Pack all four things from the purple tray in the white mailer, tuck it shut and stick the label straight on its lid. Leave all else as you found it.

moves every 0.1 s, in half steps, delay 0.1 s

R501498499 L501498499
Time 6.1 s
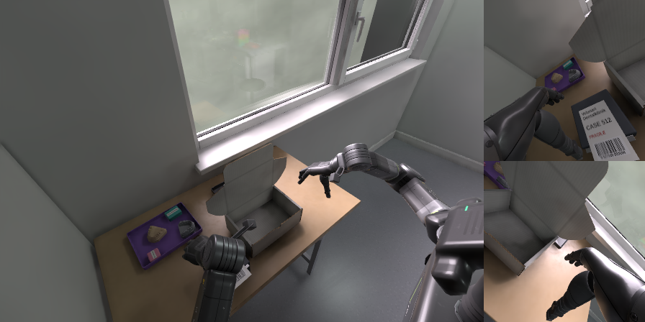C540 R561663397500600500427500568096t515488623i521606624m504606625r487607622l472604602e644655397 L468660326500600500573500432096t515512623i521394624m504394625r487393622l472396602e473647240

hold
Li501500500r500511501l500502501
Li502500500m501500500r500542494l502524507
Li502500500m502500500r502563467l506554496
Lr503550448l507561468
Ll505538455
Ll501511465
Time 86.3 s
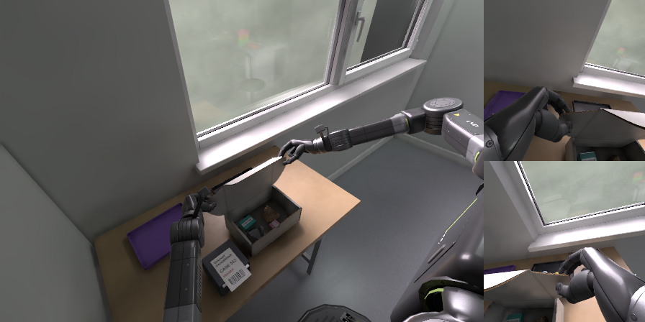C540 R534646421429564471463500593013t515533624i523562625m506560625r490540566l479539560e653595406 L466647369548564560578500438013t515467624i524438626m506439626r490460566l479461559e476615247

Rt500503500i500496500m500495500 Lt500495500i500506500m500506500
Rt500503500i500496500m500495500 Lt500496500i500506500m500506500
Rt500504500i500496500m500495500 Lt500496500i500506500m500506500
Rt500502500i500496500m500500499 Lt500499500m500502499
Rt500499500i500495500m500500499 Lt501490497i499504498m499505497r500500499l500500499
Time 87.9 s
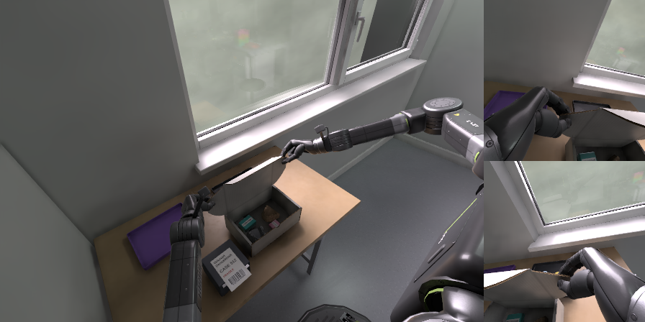C540 R534646421429564471463500593000t515540624i523552624m506553626r491540559l479540554e653595406 L466646369548564560578500438000t515460624i524448625m507446626r490459557l478459552e476615247

Li498508497r500499499l500499499
R504498501 L500496497
R506498500i499493497m497488494r499501499l500501498
Lr499499499
hold
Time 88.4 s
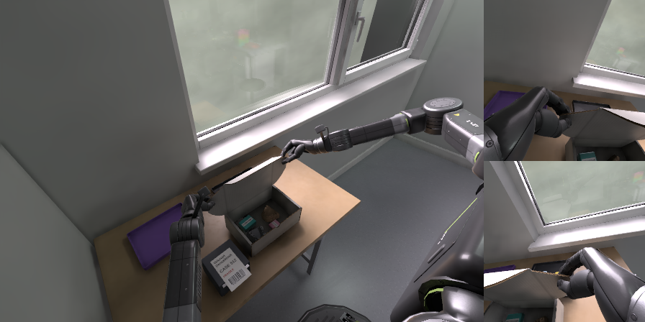C540 R534646421429564471462500593000t515539624i523552624m506553625r490541557l478541551e654595406 L466646369548564560578500438000t515460624i524448625m507446626r490458556l478458551e476615247

Rr500502499
hold
R506500497500506500500 L503496494500494500500
R508500491499514501500 L510498490501486499500
R511500486499520501500 L514498486503480500500
R513500482500522503500 L518498484503478500500
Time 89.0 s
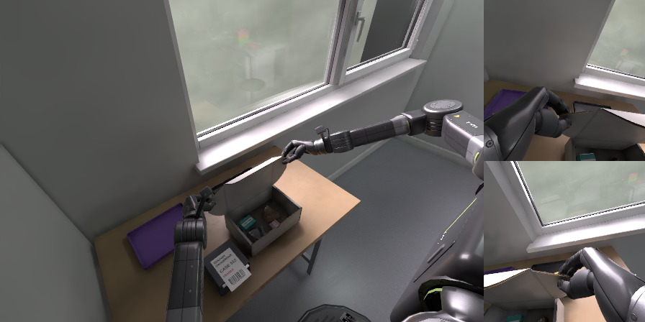C540 R535646420427564475467500594000t515539624i523551624m505553626r490543556l478542551e654597406 L467646369545564563582500442000t515460624i524448625m507446626r490458556l478458551e477616246

R511500480500524503500 L518498484501478499500
R508500480499524504500e494522497 L518498487503476497500
R507500479499522504500e492516500 L517498489503476497500e511522491
R507498479499522504500i498494497m500486492 L518498490504478499500
R506498477499522504500 L521498490504478499500
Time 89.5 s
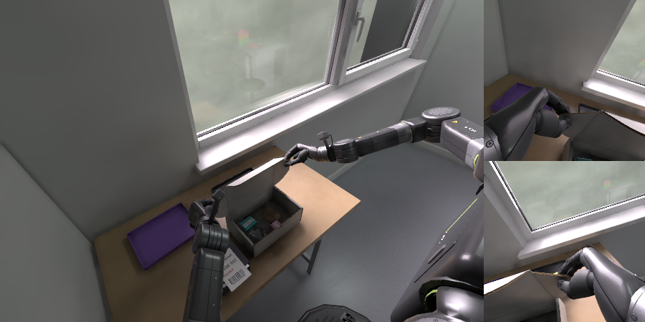C540 R537646416422562490487499599000t514539624i523551624m503553626r490543556l478542551e654603405 L470646365531562572592500460000t515460624i524449625m507445626r490458556l478458551e480621242

R503500477499522504500 L524500493504478499500i498507497m498513493r500499500
R501502476499522504500 L525500494506478497500
R501502476500522506500 L527502496506480497500
R500502475499522507500 L527502496506480497500
R499504476499522507500 L528502497504480499500
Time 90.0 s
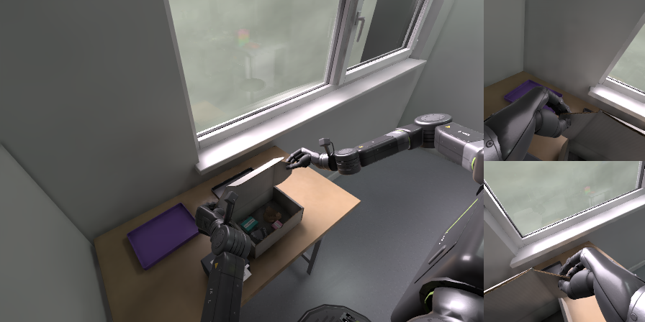C540 R538646412419559504504499600000t513539624i522552624m501552625r490543556l478542551e651607405 L473646363519559579597501476000t514460624i524448625m506446626r490457556l478458551e483627242

R499504476499522504500e469540492 L527502499504478499500
R499504476499522504500e469550486 L527502499506478497500
R496504476500522506500e467558482 L528502500506478497500
R494504475500522506500e463560477 L530502501507480499500
R493504473500520506500e462564473 L531504503506480500500
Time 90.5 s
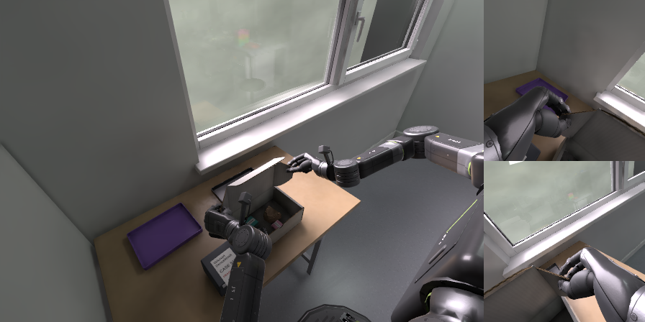C540 R538647408419555518522500598000t514539624i522552624m502551624r490543556l478542551e645617402 L477646362504555583600500494000t515460624i524448625m506446625r490457556l478458551e488635244

R491506472500520506500t502520491e460564469 L533504504506480500500
R490506473501522507500e457564466 L533504504506480500500t504480492i497509496m500511495
R491506475503522506500e456562462 L533502504506480500500
R489506472503522506500e453562456 L534504506506480500500
R486506469501520504500e452560452 L537506508506480500500
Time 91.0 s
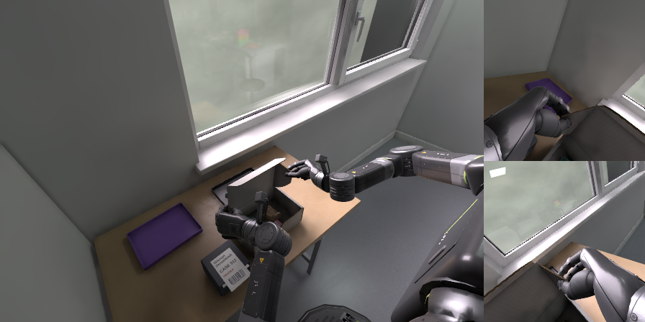C540 R536647402421551535541499591000t514539624i522553624m502550623r490543556l478542551e634634393 L483647362488551585599501514000t516460624i523447625m507448625r490457556l478458551e495646252

R482510465501520507500e450560445 L541510510506480500500e535532541
R482516459501518507500t500521492i499491497e452560441 L544514510507482501500e538532541
R489524458503514506500e467558439 L545518503507486501500e535530524
R497532458503506506500e491554443 L541526493507494501500e530524501
R504538462501500504500e513550448 L537534486506500500500t501479491m498509496
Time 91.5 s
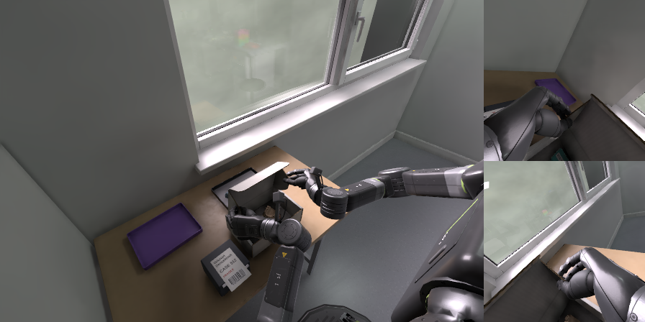C540 R535650396425546548554499584000t515539624i523555625m502551624r490543556l478542551e625644383 L490650362475546585596501528000t517461624i524446626m507447625r490457556l478458551e502652258

R508542466501496504500e525544452 L531538483504504499500
R510544470500492503500t498520492e534542455 L525542483501506499500
R508546475e538538456 L521544484501508499500
R508548480497490500500e539534457 L517548486499510499500
R506550483497490500500e538530459 L513548490499510499500
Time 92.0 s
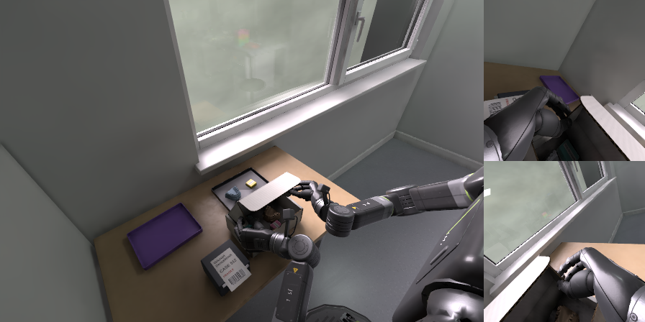C540 R538658390424542549554499584000t515539624i524556626m501551624r490543556l478542551e631655372 L495657357474541587596501528000t516460624i524445626m506447626r490457556l478458551e506655252

R506552489499490499500e540528460 L511550491497510497500
R504550490497490497500t498520492i497487495e535520467 L510548493497510497500
R504540493 L510538496
L507522501
L507512504
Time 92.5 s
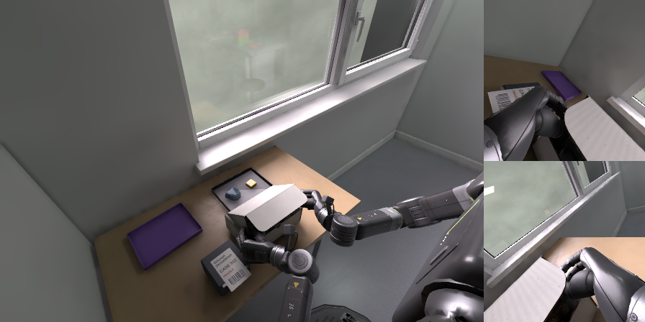C540 R541666388422541546551500586000t514539624i524555625m502551624r490543556l478542551e639660364 L496666354478541589597500524000t516461624i524445626m506447626r490457556l478458551e507654245

Rt498520491i496486494
hold
R494506497499494499500t499515494i498491496m503491495 Lt500485494i498508497m499507496
Rt500504499i500498499m501498499 Lt500496499i500502499m500502499
Rt500499500i501501500m500501500 Lt500501500i500499500m500499500
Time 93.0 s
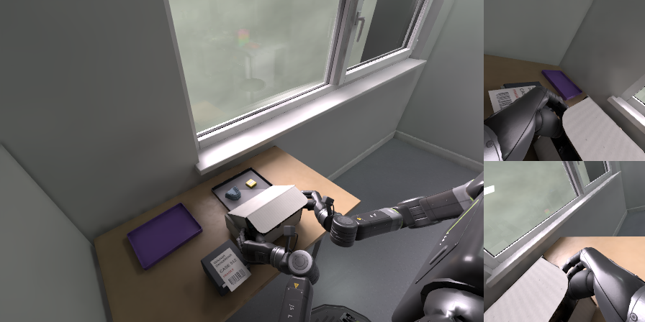C540 R541667387421541546550499587000t514538624i523555625m502551624r490543556l478542551e639660364 L496667354478541589597500524000t516461624i524445626m506447626r490457556l478458551e507655245

Ri501501500m499502500 Lt500501500i500499500m500498500
Rt500498500i501501500m499502500 Lt500501500i500498500m500497500
Rt500498500i500502500m499502500 Lt500502500i500498500m500497500
Rt500494500i500506500m500508501r500499502l500499501 Lt500506500i500495500m500492500r500501502l500501501
Ri499506500m502509501r500498506l500498505 Lt500506500i499494499m500492500r500503503l501502503
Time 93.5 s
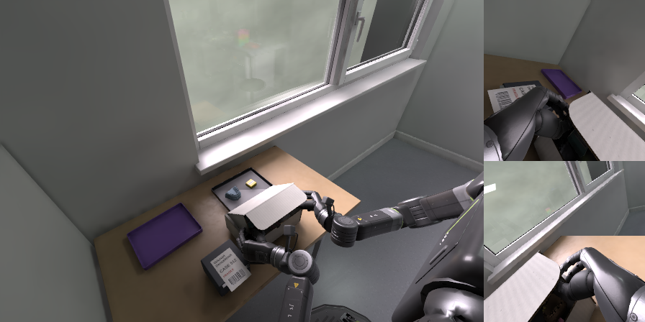C540 R540668387421542544549500587007t514535624i524560626m501554624r490543556l478542551e639660364 L496667354479542588597500523007t516464625i525440626m506443626r490457556l478458551e507654245

Ri499504499m503507501r500499504l500499504 Lt499505500i499495499r500502506l501503504
Rt501498500m503504500r500497504l501499506 Lm500498500r500500504l501501505
R506498497t501498500i500501499m503503500r500498504 L504498496t499502500i499498499m500499500r500500503
R527492484499500499500l501499504 L510492473r500500502l500500503
R555482476499498496500t500497500i500502500m502504500l500500502 L510484445497502500500t500503500i499498500m500497500r500500502
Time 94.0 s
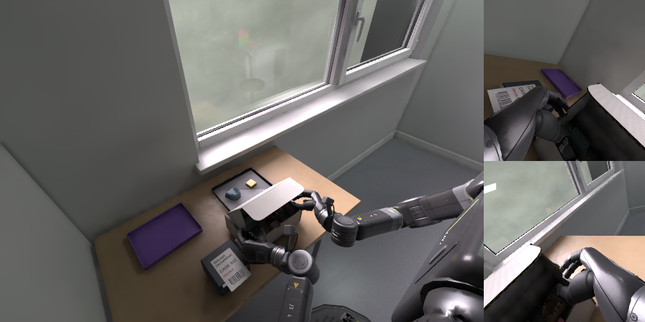C540 R541668387421542544548500588020t515530624i524567625m505564625r490539563l479539558e640660364 L497668354480542588597500522021t515470625i523433625m506436626r490459562l479461557e507654245

R585466488496494487500i500501500r500500502 L487472419489506500500i500500501r500500502l500500502e462450425
R593448511494486477500t500496500i500502500m500504500 L462468419480514497500t500504500i501499501m500496500r500500502e436420420
R568416522497474466500m500503500r500501501 L450474456476526499500t500504500i501499500m500496500r500500502e428410439
R528388520501462456500t500496500i500503500m500503500r500501501 L456488502476536501500m500498500e436418468
R490370510507454450500t500496500i500503501m500503500 L459496530477542506500t500504500i500496500m500496500
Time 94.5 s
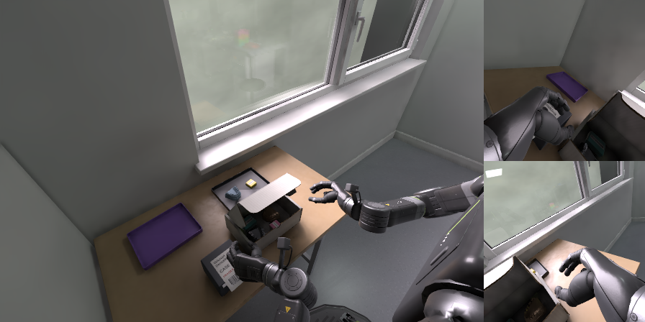C540 R558653386426559531534493594029t515525624i524569625m506569625r490540566l479539559e653653374 L491662340493555583600502507030t515475625i524431625m506431626r490459566l478461559e495638229

R463372503508452449500t500496500i500503500m500503500 L459498535477544506500t500502500i500498500m500498500
R434384493507450450500t500496500i500503500m500504500 L462498535477544503500t500505500i500495500m500495500
R407398483507450450500i500503500 L465498535477544503500t500502500i500498500m500498500
R383426473508452449500t500496500i500504500m500504500e337420541 L468498535476544504500t500506500i500494500m500494500
R367450466508452449500e340416522 L469498537477544506500t500502500i500498500m500498500
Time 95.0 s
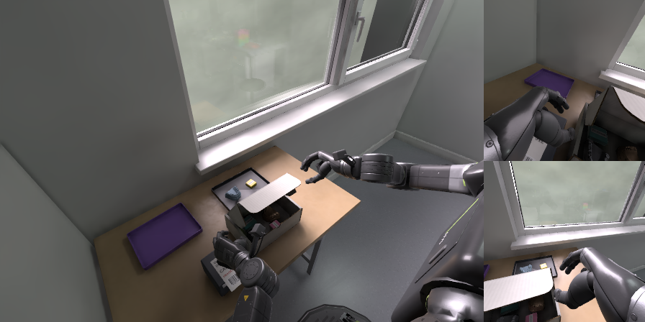C540 R545630384445583511494483598039t515520624i524574625m506574625r490540566l479539559e632641387 L484663347516568572597503475038t515480625i524427625m506426626r490459566l478461559e486627229

R361478461508454449500t500495500i500504500m500504500e357410507 L472498537477542506500t501507500i500494500m500494500
R364498458510456450500t500497500e377392505 L475498537477542506500t501502500i500499500m500499500
R373512458510458453500t500496500i500504500m500504500e394376502 L477496537476544504500t500507500i500494500m500494500
R385520462508462458500e409384492 L477496537476544504500t500502500i500498500m500498500
R412522469507470465500t501497500i500503500m500503500e425418476 L482498535477542506500t500507500i500493500m500493500
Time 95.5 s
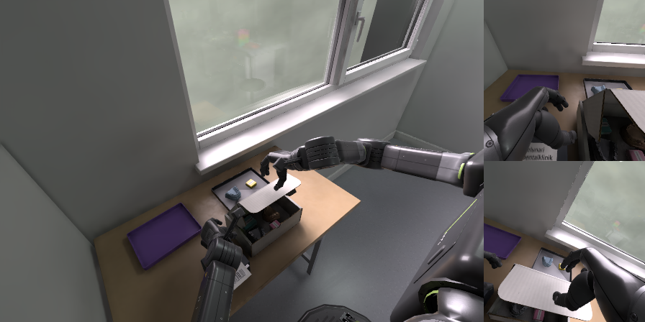C540 R514628374481598504452487587050t514514624i524579625m506579625r490540566l479539559e599617390 L478664355535580548582499442052t515487625i524420625m506420626r490459566l478461559e478616238

R436520476506478475500e442454470 L483498534476542507500t500502500i500498500m500498500
R467512487 L486498534476544507500t500507500i500493500m500493500
R490506496500496497500t500499500 L487498535475544506500t500503500i500498500m500498500
L492498534477544506500t500507500i500493500m500493500
L494498534477544506500t500503500i500497500m500497500
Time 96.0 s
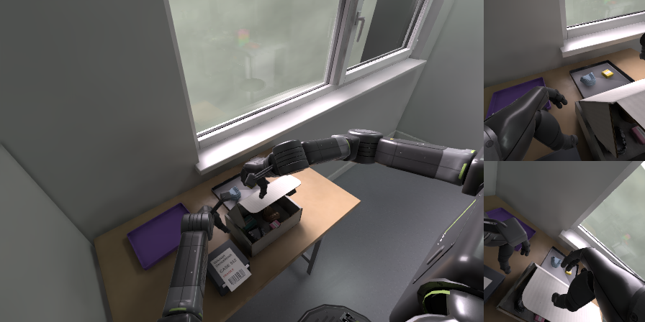C540 R503631370496600505440493580054t515512624i524581625m506581625r490540566l479539559e587606386 L473665362543589517557488419065t515493625i524413625m506413626r490459566l478461559e474610254

L494498531476544507500t500507500i500493500m500492500
L493498530476544507500t500504500i500496500m500496500
L494498528476542507500t500507500i500493500m500493500
L496500527477542506500i500496500m500496500
L500498523482536504500t500505500i500495500m500495500
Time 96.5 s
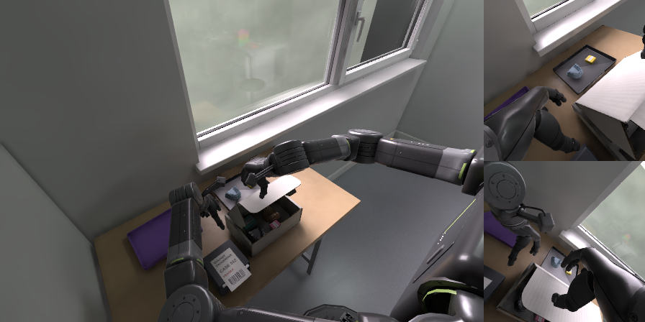C540 R503631370496600505440493580054t515512624i524581625m506581625r490540566l479539559e587606386 L471665369539590482524471407085t515503625i524403626m506403626r490459566l478461559e477608280

L501498516486526503500i500498500
L501498507492514503500
hold
hold
hold
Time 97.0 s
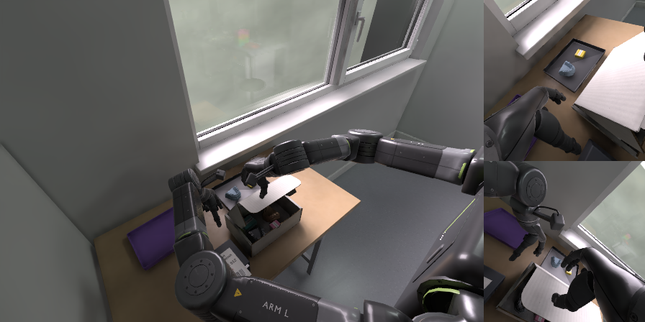C540 R503631370496600505440493580054t515512624i524581625m506581625r490540566l479539559e587606386 L470665371535589471512465407090t515506625i524401626m506400626r490459566l478461559e480607289

hold
hold
L504498501
R504498501 L507498501
hold
hold
